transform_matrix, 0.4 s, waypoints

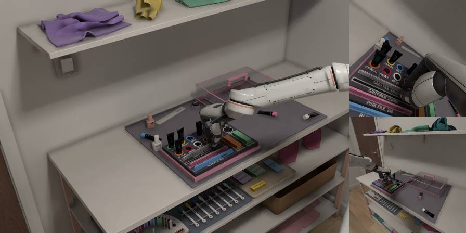R 687 84 72, 8 -10 -99, 85 -52 12, 0, tips 21 48 177, 24 71 178, 9 64 89, -15 61 80, -31 59 72. Base. Camera 153 1184 931, 45 -72 -52, -86 -51 -5
matrix: 0.527 0.846 0.079 0.687 0.849 -0.519 -0.101 0.084 -0.045 0.120 -0.992 0.072; gripper: 0.000; thumb: 0.021 0.048 0.177; index: 0.024 0.071 0.178; middle: 0.009 0.064 0.089; ring: -0.015 0.061 0.080; little: -0.031 0.059 0.072
base: 0.000 0.000 0.000

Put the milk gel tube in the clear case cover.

matrix: 0.527 0.846 0.079 0.687 0.849 -0.519 -0.101 0.084 -0.044 0.120 -0.992 0.072; gripper: 0.006; thumb: 0.021 0.047 0.176; index: 0.022 0.084 0.178; middle: 0.009 0.060 0.101; ring: -0.015 0.059 0.089; little: -0.031 0.057 0.080
